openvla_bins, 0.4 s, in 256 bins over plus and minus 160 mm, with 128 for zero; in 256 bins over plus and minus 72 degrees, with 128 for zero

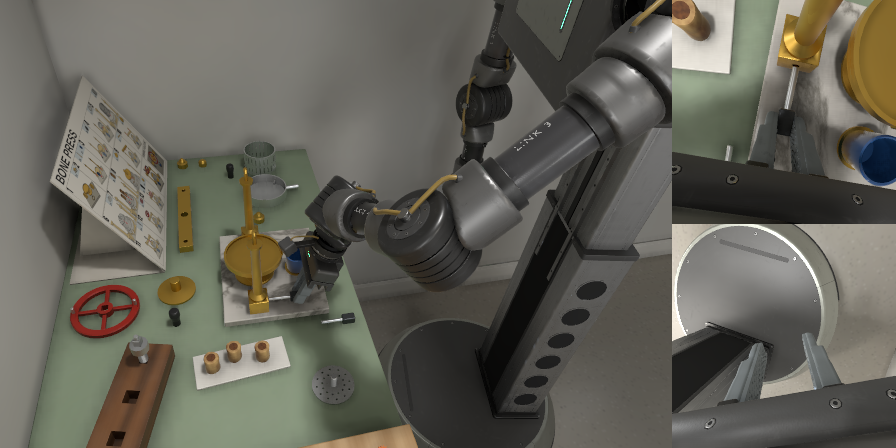R 321 158 1433, -8 88 47, -51 -44 74, 40. L -74 139 997, -42 72 54, -20 -66 72, 15. Base. Camera 1572, 6 -75 -66

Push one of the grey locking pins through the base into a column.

128 128 128 128 128 128 92 120 129 126 128 128 128 0 128 128 128
